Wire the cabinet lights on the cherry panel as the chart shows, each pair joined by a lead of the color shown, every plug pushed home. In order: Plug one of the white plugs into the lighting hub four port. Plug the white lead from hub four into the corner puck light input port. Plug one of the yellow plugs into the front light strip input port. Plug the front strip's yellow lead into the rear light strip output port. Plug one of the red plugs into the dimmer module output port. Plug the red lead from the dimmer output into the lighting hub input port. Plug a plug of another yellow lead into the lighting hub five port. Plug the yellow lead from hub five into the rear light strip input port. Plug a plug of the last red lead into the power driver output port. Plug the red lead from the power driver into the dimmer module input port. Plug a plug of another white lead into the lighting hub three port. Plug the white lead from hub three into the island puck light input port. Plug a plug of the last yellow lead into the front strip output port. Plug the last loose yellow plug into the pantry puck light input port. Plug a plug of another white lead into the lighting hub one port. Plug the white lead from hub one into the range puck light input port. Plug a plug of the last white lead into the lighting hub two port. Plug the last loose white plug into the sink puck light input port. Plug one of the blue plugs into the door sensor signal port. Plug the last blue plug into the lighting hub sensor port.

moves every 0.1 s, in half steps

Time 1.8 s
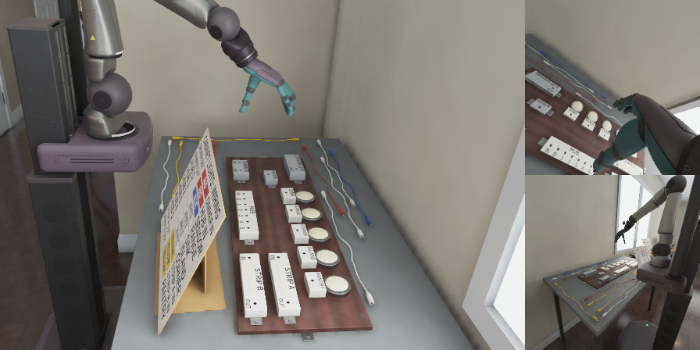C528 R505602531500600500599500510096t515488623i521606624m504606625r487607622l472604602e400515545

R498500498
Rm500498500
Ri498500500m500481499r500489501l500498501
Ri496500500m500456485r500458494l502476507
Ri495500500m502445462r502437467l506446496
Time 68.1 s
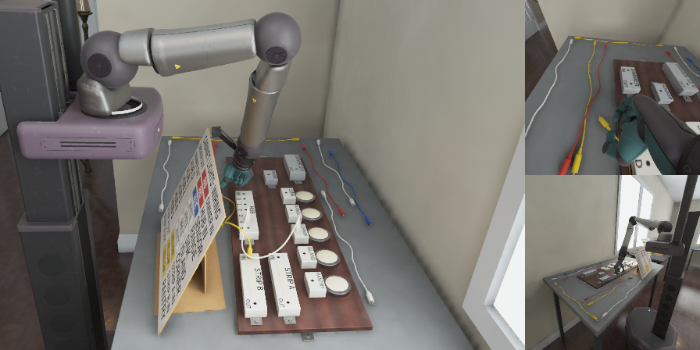C528 R476673551454589499522512597009t518530606i518564608m507543574r490540566l479539560e506551478

R496512486540470487500
R498508490528478489500
R500504496516488493500
R498502498508494496500
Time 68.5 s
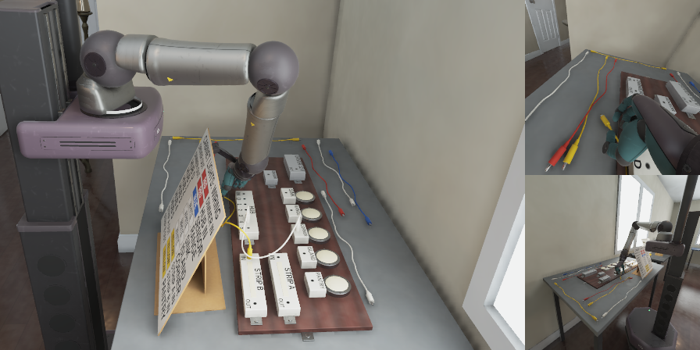C528 R476675550459591510508493599009t518530606i518564608m507543574r490540566l479539560e504560466

hold
hold
hold
R492508514488508494500
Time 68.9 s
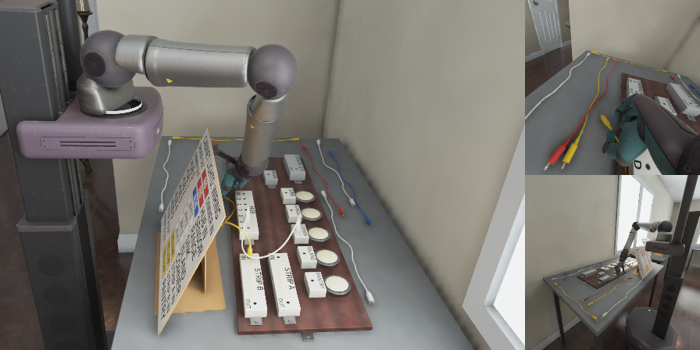C528 R476675550460591511507491599009t518530606i518564608m507543574r490540566l479539560e504561465

R483520527474516487500
R475528537465520483500
R475530539463522481500
R481528527472516485500
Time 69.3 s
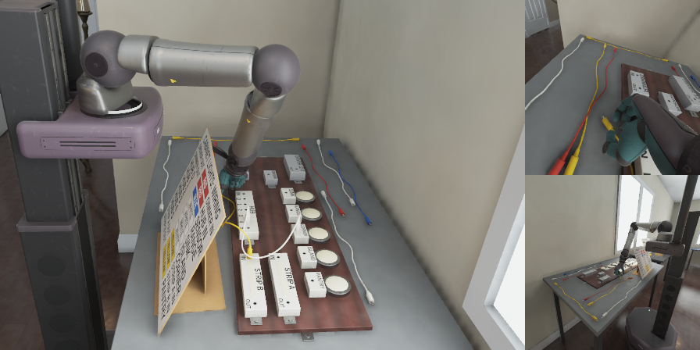C528 R474679554467594499516506598009t518530606i518564608m507543574r490540566l479539560e506562473

R488528514t500505500i501494500
R494522504
R498518500i501494499
Rt500498500i500499499
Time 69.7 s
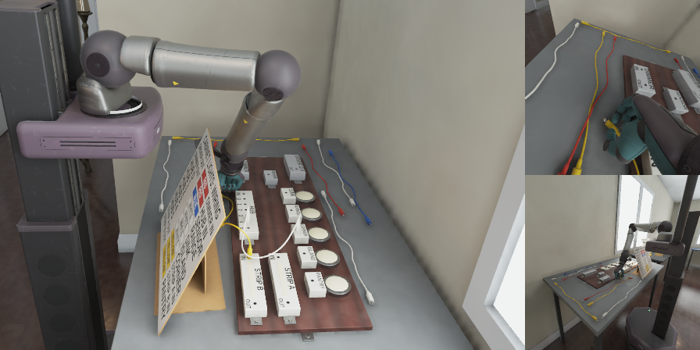C528 R473683556470595494521512597003t518534607i519559608m507543574r490540566l479539560e507566477

Rt500500498i500498498m500500499r500500499l500500499
Rt500503498i500496498m500500497r500500497l500500497
Rt500505498i501495498
Ri501494498m500500497r500500497l501500497
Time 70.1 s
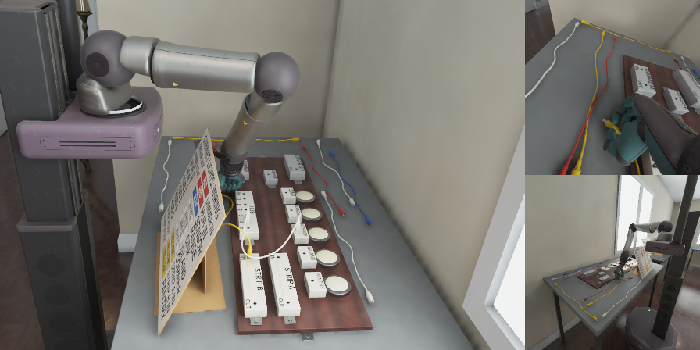C528 R473684556471596495521512597002t518534605i518558607m507543572r490540563l479539557e507567476

Rt500505498m500500497r500500497l501501497
Rm500500497
Rt501506498i501495498m500500497r500500497l500500498
Rm500500497r500500497l500500498
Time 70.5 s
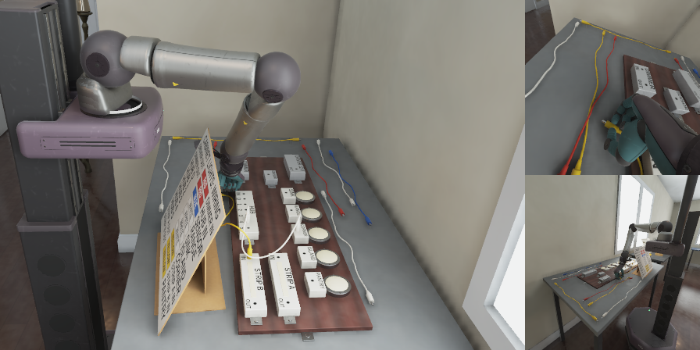C528 R473684556471596495521512597001t518535605i519557607m507543568r490540560l479540555e507567477

Ri501494497m500500497l500500498
hold
Rm500500497r499501498l500501498
hold
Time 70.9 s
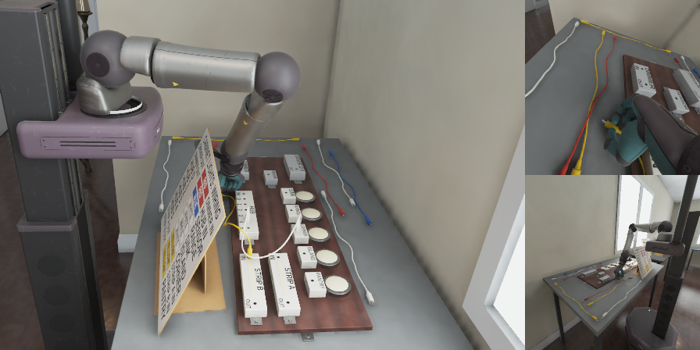C528 R473684556471595494521512597001t518535606i519557607m507543565r490540558l479540552e507567477

hold
R506486502496508502500m500501499r500502499l500501499
R516468508490520502500m500502499
R533444519486534502500i501494497
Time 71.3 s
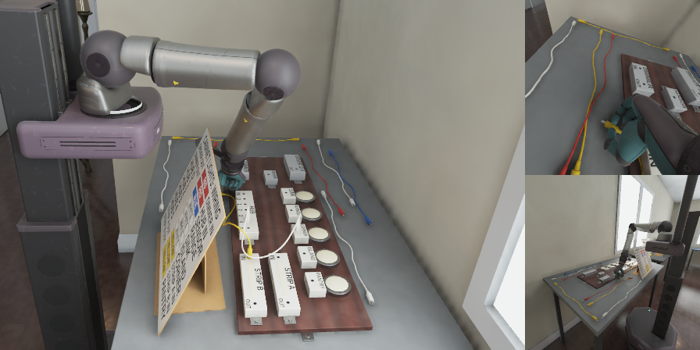C528 R474682557470595494525514596001t518535606i519556607m507545563r490542556l478542551e507564478

R549426526480546501500r500501500
R573416528478558501500e488384558
R591412529476568499500e478374569
R607418525476574497500e472384565
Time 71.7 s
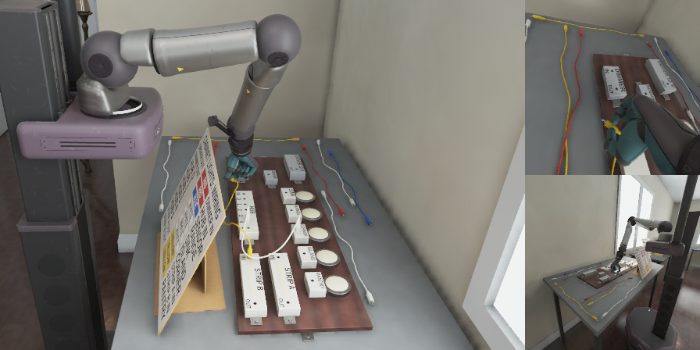C528 R484670561467594492551525582002t518534606i519556607m507545562r490543556l478542551e506548486

R619424522478576493500e470400561
R628438516480576489500t500507497i501493497e474428549
R632450508482574485500e481454539
R636464496485574484500e489478530
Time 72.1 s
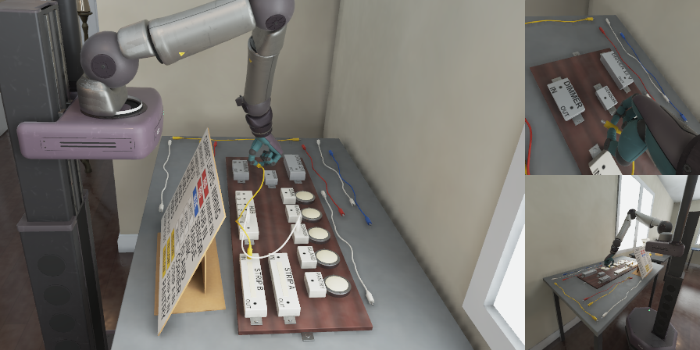C528 R505660564468595495581530550001t517535606i519556608m507545562r490543556l478542551e502534495

R638476486489574484500
R639488476493574482500
R637498466497572482500
R635506456503572480500
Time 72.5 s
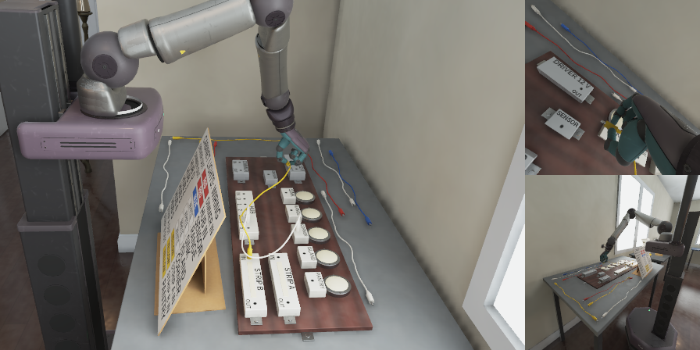C528 R528657562476597501597523511001t517535606i519556608m507545562r490543556l478542551e501534498

R632514446507570478500
R622526438513568474500
R612536433517566473500e518554489
R598544431519556473500
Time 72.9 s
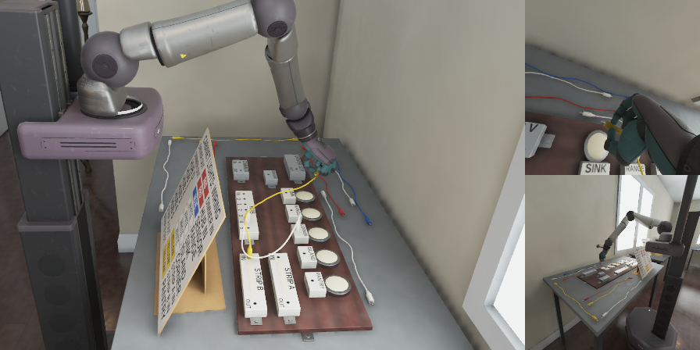C528 R549661553491599513596512474001t517535606i519556608m507545562r490543556l478542551e504540497

R584552429519546473500
R568566424515530476500
R553578418511516480500
R536578421508506486500
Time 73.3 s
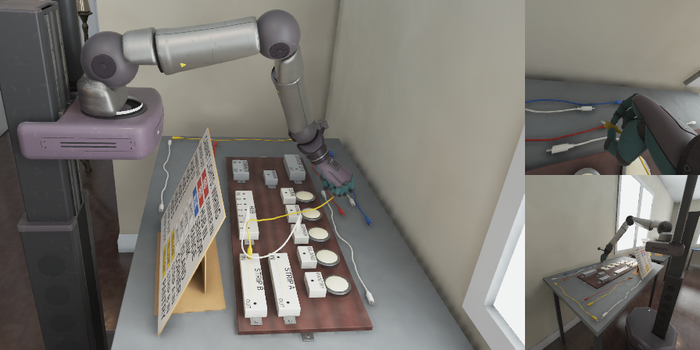C528 R562671542508597522590503456001t517535606i519556608m507545562r490543556l478542551e506551493

R520570431
R508554446
R501542458502500496500t501506497i501494496
R499526472t501503499i501497499
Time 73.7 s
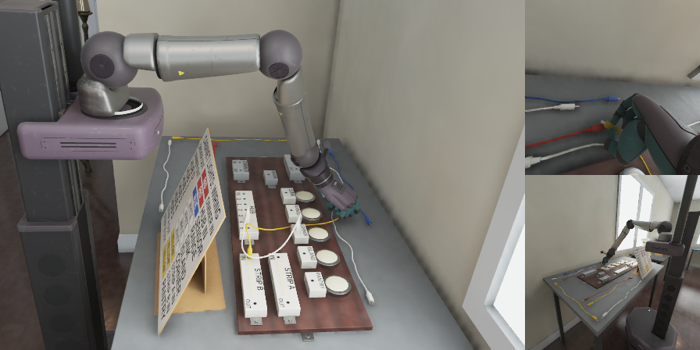C528 R565681532511596524589501455001t517535606i519556608m507545562r490543556l478542551e508559488

Rt500499500i500501500
Rt500497500i500503500
Rt500495501i499505500
Rt500494500i499508499m500499504r500500503l500499503
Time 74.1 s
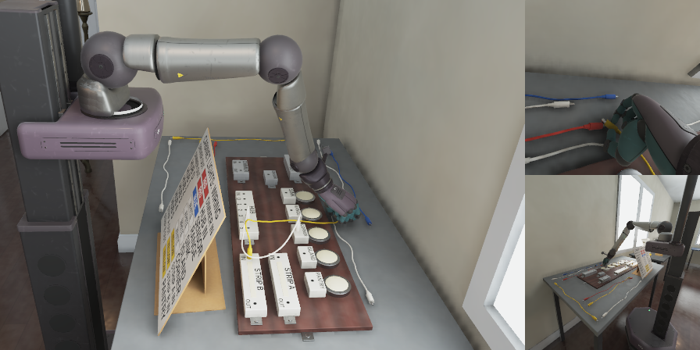C528 R565683531512596525589500455006t518532606i518559608m507545562r490543556l478542551e508560487

Rt500497500i499506500m500498507r500499504
Rt500500499i500503500m500498507r500498507l501498506
Rt500502500m500499507l500499503
Rm500500505r500500503l500500503
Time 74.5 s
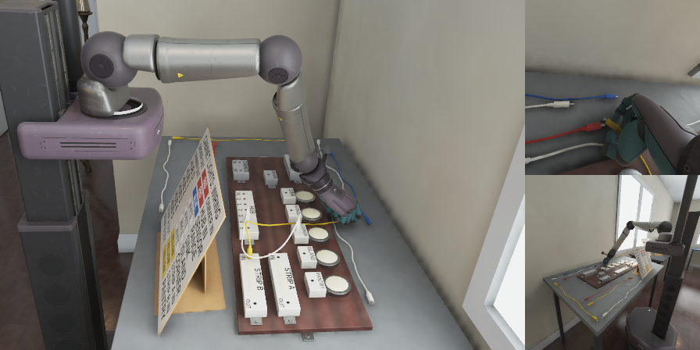C528 R565683531512596525589500455010t518529606i518564608m507543570r490541563l478540556e508560487

R498496500r500500502l500500502
Rr500500502
Rm500500501
Rr500500502l501500501
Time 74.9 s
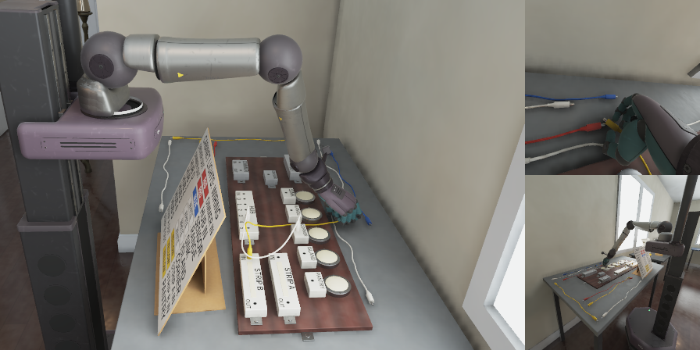C528 R565683531512596525589500455009t518530606i518564608m507543574r490541566l479540558e508560487

hold
hold
R498500496510508496500l500499501
R498500492520516495500
R498502490528522493500
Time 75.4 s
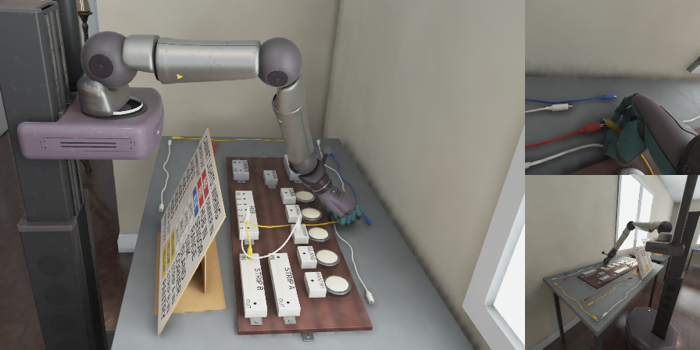C528 R565683530515594530587502451009t518530606i518564608m507543574r490541566l479539560e508561485

R498500492532524491500e496538438
R496502492534524491500
R496502492532524491500t500505500i500495500
R498506492524518493500
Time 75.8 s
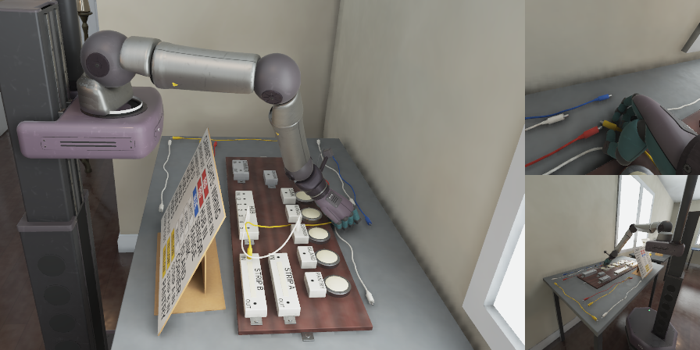C528 R566683530524587543580507440005t518533606i518562608m507543574r490541566l479539560e507567475

R498506496i500495500
R498506498i501495500
Rt500499500i501495500
Rt500498499i500498499
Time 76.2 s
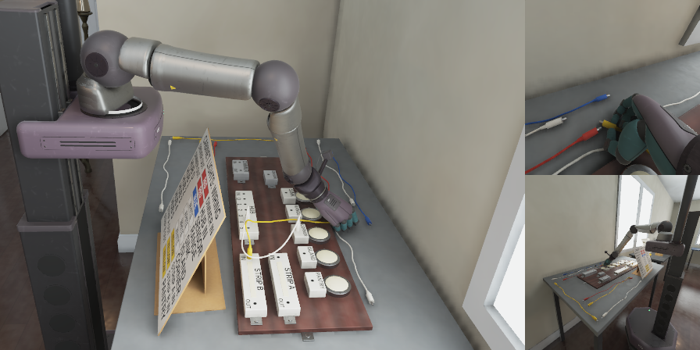C528 R566684529527585546578509438002t518534607i519557609m507543574r490541566l479539559e506570472

Rt500503498i500495497m500500498r500500498l500501499
Rt501507497i501494496m500500497r500500497l501500497
Ri501494497m500500497
Rm500500497r500500497l501501497
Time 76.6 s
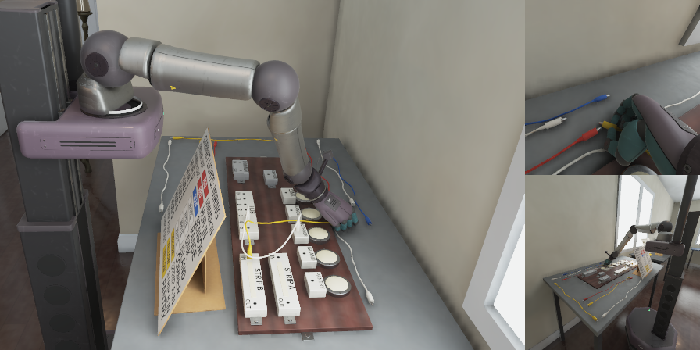C528 R566684529527585546578509438000t518535606i519556608m507543571r490541564l479539557e506570472

Ri501494497m500500497r500500497l501500497
Rm500500497l500500498
Rm500500497r500500497l500500498
hold
Rm500500497r500500497l500501498
hold
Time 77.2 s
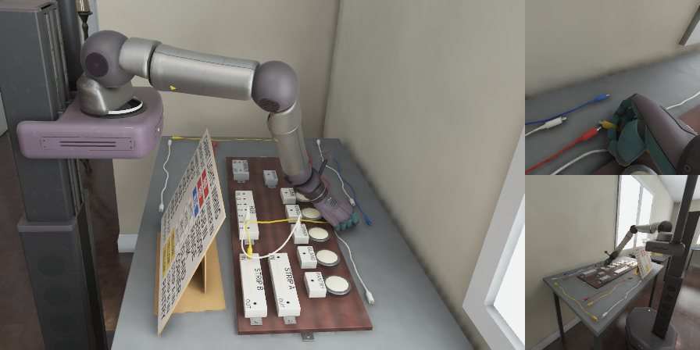C528 R566684529527585546578509438000t518535606i519556608m507543566r490541559l479540553e506570472

Rm500500497r500501498l500501498
R498498498
R500486486508502502500t500507497i501493497m500501498r499501498l500501499
R505468468516504506500r499501499
R512450438526502513500m500501499
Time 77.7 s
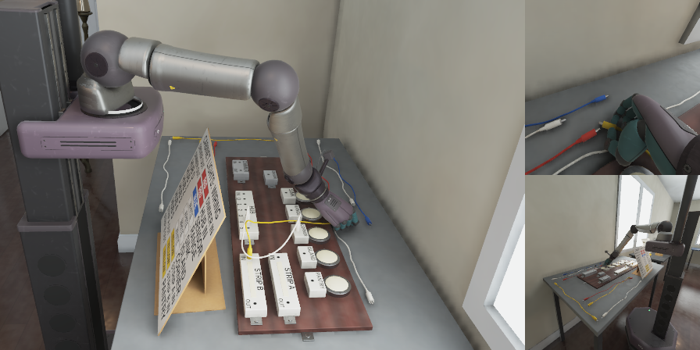C528 R566683528526583549577512438000t517535606i518556608m507544563r490542557l478541551e505569469

R517436410533498517500t501507497r500502499
R517434388535488521500
R518434376533478521500
R516438368527474521500
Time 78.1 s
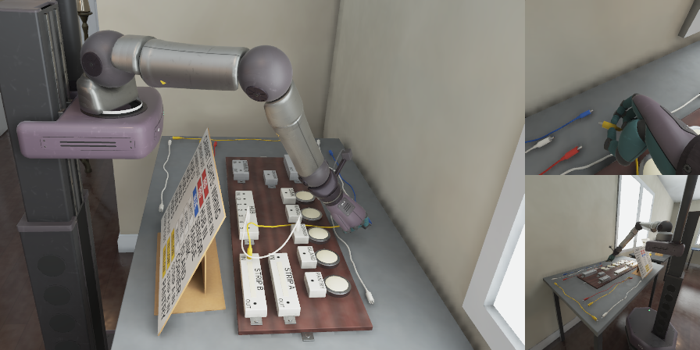C528 R568673513515576564578531445000t517535606i518556608m507545562r490543556l478541551e500558454

R512440364523474521500
R504442360519486523500
R496444356515504526500
R486446356513528530500t500506497i501494496
